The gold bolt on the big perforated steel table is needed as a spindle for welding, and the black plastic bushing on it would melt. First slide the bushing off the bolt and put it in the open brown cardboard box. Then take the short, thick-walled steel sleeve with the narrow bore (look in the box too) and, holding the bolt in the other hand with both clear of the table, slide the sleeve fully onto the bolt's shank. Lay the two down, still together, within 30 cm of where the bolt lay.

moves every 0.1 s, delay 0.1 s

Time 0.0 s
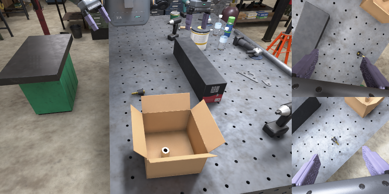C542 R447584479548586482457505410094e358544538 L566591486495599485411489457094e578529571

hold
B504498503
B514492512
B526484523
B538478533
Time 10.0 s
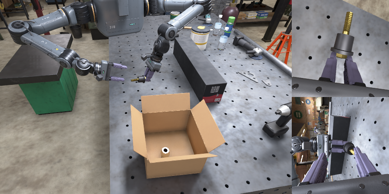C542 R473642456593530520477592469060e343593477 L502662472462591485463500593020e581573529

R502526508513506492500
R503525507512506493500
R502519506510505495500e506514498
R501512503506503496500
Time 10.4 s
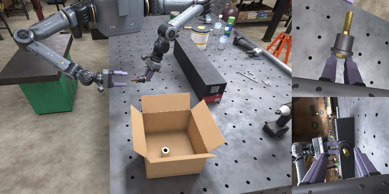C542 R474653460598514516487599490060e345603477 L502662472462591485463500593020e581573529

R500505500
R500502500501501500500
hold
R500500500500500500500
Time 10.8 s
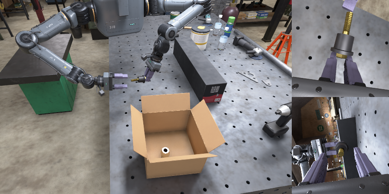C542 R475657461599510513490599496060e346605476 L502662472462591485463500593020e581573529

R501500501500500500497
R505500502
R510501504500501500500
R518502508500502499497
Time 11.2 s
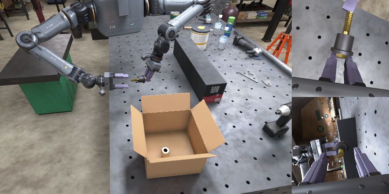C542 R476657461599510513490599496059e347605476 L501662472462591485463500593020e581573529

R524503511500503499500
R528502512
R529503512500501500500
R526503510500501500500
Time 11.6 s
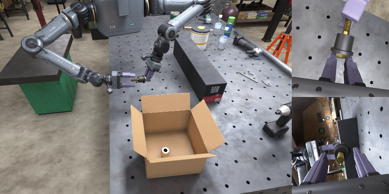C542 R487658466599509510491600497057e353610472 L501662472462591485463500593020e581573529

R521502508e517507492
R514501505e513502493
R509501503e508502496
R504501502
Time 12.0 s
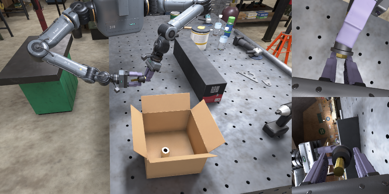C542 R495659469599509509491600497057e360613469 L502662472462591485463500593020e581573529

hold
hold
R500500500500500500496
hold
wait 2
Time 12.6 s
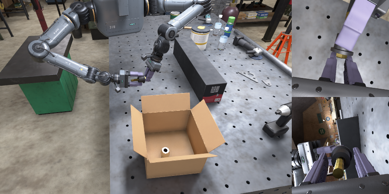C542 R496659469599509509491600497057e361614468 L502662472462591485463500593020e581573529

R500500500500500500496
hold
R500500500500500500496
hold
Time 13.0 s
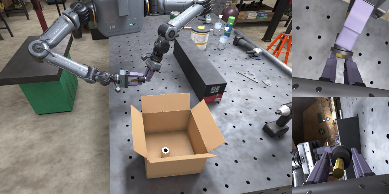C542 R496659469599509509491600497045e361614468 L502662472462591485463500593020e581573529

R500500500500500500496
hold
R500500500500500500496
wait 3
R495499498
R489498495
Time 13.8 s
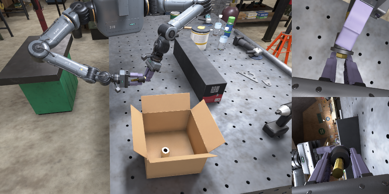C542 R496659469599509509491600497044e361614468 L502662472462591485463500593020e581573529

R480498492
R474497490
R470497489
R470496488
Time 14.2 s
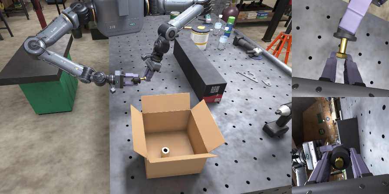C542 R488658466599509509491600497044e355611471 L502662472462591485463500593020e581573529

R470496488
R472496487500500501500
R478495480498500506500
R486492472496500511500
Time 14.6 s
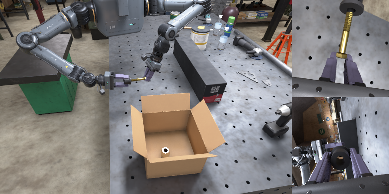C542 R474657461599510509490599497044e345606477 L501662472462591485463500593020e581573529

R493490467495500514500
R497490466494500516500e503478493
R498489465494501517500
R498489465494501517500
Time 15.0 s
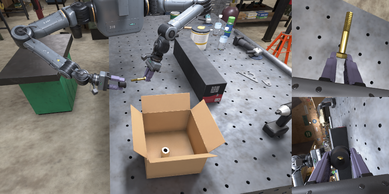C542 R470653448595530508471595490044e343597477 L502662472462591485463500593020e581573529

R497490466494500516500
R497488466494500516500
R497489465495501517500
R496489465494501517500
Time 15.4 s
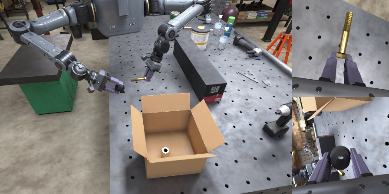C542 R468648433585553504448584483044e348589472 L501662472462591485463500593020e581573529

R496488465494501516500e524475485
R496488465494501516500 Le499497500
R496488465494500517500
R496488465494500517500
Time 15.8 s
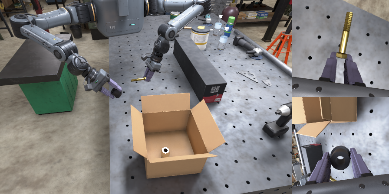C542 R466643417569572497429567478044e359579465 L501662472462591485463500593020e581572529

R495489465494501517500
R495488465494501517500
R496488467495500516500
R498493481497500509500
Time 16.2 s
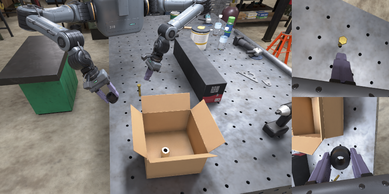C542 R463637401548587490414544474044e375568459 L501662472462591485463500593000e581572529

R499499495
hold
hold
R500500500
